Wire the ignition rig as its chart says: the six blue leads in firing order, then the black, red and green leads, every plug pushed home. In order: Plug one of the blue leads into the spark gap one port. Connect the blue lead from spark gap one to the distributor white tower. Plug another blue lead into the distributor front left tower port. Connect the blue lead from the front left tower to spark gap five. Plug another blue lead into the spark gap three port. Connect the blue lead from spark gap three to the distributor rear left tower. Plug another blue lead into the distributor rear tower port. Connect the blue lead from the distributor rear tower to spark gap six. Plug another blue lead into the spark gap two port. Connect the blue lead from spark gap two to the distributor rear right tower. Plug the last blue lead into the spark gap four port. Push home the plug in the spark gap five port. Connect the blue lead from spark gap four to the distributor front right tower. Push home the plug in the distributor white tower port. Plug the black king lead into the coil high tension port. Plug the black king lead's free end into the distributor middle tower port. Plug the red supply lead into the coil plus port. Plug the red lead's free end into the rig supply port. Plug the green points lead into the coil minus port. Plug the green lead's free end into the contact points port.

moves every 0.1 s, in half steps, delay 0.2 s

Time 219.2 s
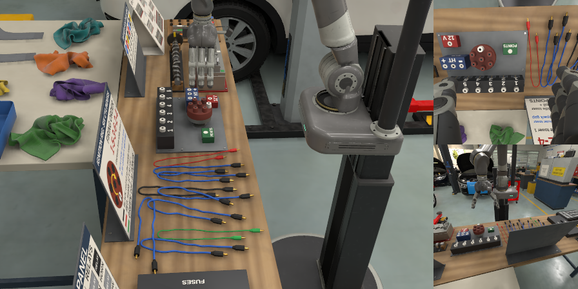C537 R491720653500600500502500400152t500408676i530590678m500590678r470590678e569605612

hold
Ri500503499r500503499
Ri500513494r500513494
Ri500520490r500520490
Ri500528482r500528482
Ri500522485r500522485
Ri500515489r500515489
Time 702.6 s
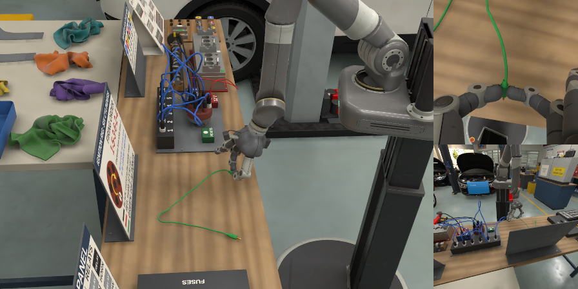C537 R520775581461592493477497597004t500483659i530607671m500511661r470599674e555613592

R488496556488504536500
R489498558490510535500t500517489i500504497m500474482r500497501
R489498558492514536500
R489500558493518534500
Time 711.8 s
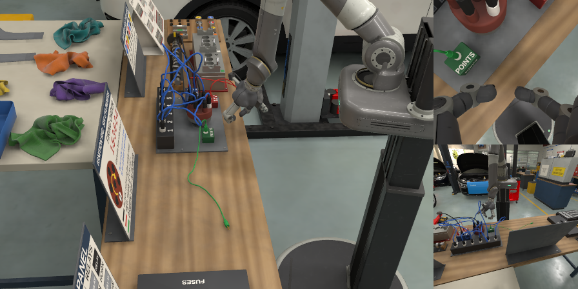C537 R525772656478594525575500566026t500474658i530622659m500524660r470623659e558610625

R486510502490536493500
R485512505493536494500
R482512504492534497500e475526469
R482510504492534497500e478526481
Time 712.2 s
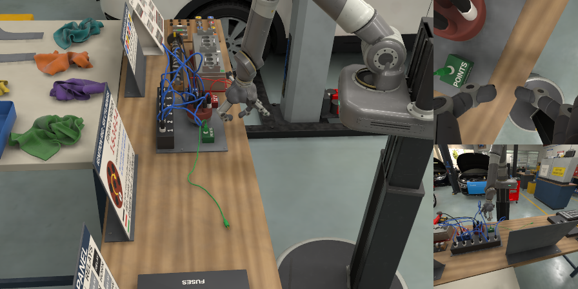C537 R523773657490598519590500544026t500474658i530622659m500524660r470623659e553614617

R480510505492530497500e480526480
R471510500493524499500e480528480
R462506497496516500500e483526481
R453504497497506499500e483526481
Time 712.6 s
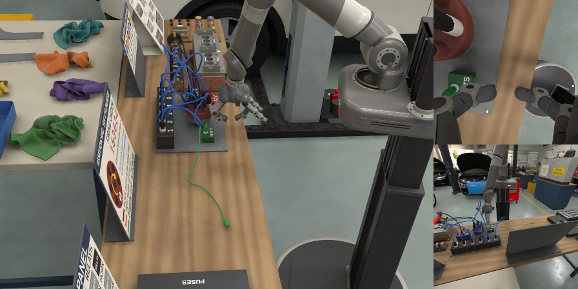C537 R519776658497599514598500520026t500474658i530622659m500524660r470623659e548620611

R448504497e484526483
R447504495498500501500
R447504495498502501500
R449502494498502501500
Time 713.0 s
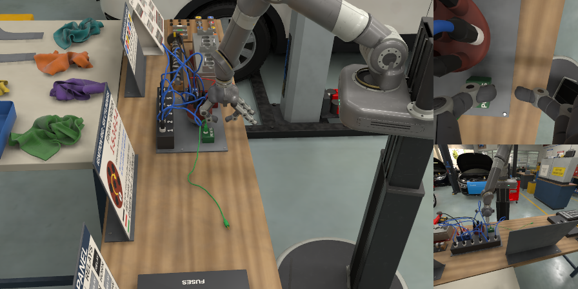C537 R510777657499599512599499512026t500474658i530622659m500524660r470623659e544625607

R458502495
R471502498498500501500
R484502498
R494500501
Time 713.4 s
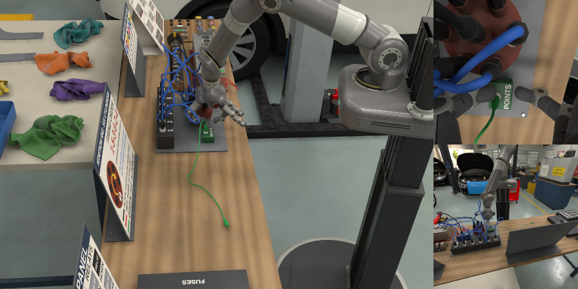C537 R499778656499599511599500511026t500474658i530622659m500524660r470623659e541631604

hold
hold
Rt500500501
hold
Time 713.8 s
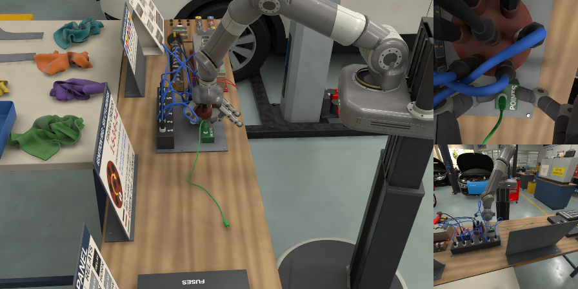C537 R497778656499599510599500511026t500474658i530622659m500524660r470623659e541632605

R499500498
R499502494499500498500
R501504488497500499500
R501508482496500500500
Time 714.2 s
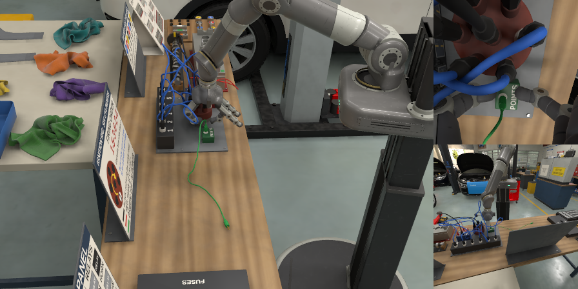C537 R497778656499599510599500511026t500474658i530622659m500524660r470623659e541632605

R501508478496500500500
R501510478495500498500
R502508479495500498500t500500499
R501506487
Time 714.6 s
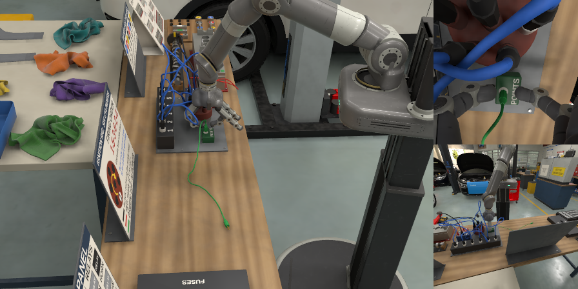C537 R497780651499600507599500511026t500474658i530622659m500524660r470623659e541632604

R501502493
hold
hold
hold
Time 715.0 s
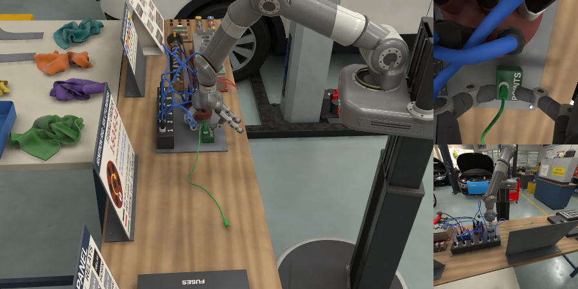C537 R497781649500600505599500511026t500474658i530622659m500524660r470623659e540633604

Rt500504500i500502498m500495500r500502498
Rt500505500
Rm500495500
Rt500504500i500503497m500495500
Rm500495500
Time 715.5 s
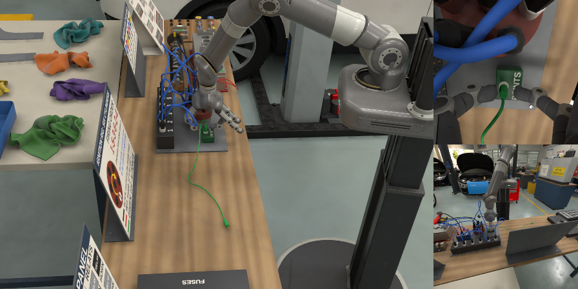C537 R497781649500600505599500511021t500477658i530622660m500521660r470622659e541633604

Rt500499500m500495500
Rt500497500m500495500
Rt500497500m500495500
Rm500495500
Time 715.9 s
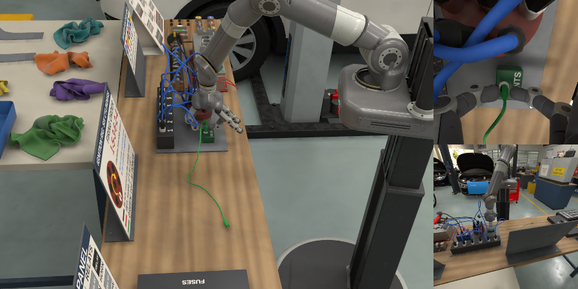C537 R497781649500600505599500511012t500480658i530621660m500515660r470622660e541633604

Rt500504499m500496498
Rt500510496i500500499m500488492r500499500
Rt500514494i500496503m500483489r500495504
Rt500513494i500493506m500482489r500492506
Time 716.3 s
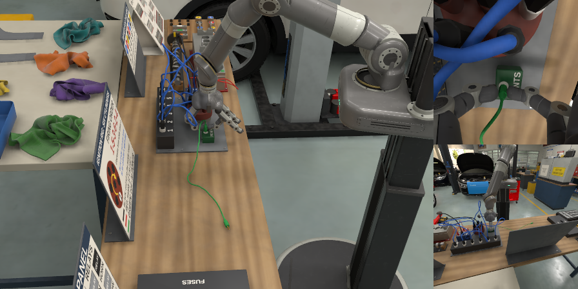C537 R497781649500600505599500511011t500477658i530621660m500511661r470622660e541633604

R499496498t500512494i500494505r500493505
R499494498t500512494i500496503r500495503
R500488500t500513493i500496503m500480487r500499501
R500484500t500514492i500497502m500477485
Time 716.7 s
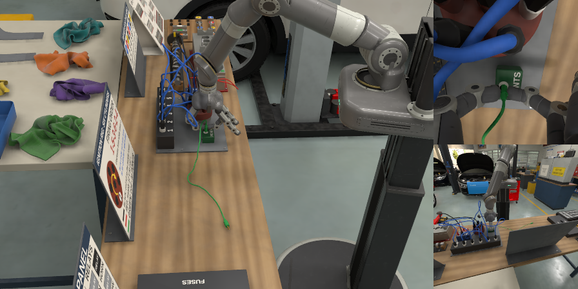C537 R497781649500600505599500511007t500481657i530613667m500511660r470610669e541633604

R500480500t500516491m500475483r500503498
R500478500
R500476500i500499500
R500474500i500499501
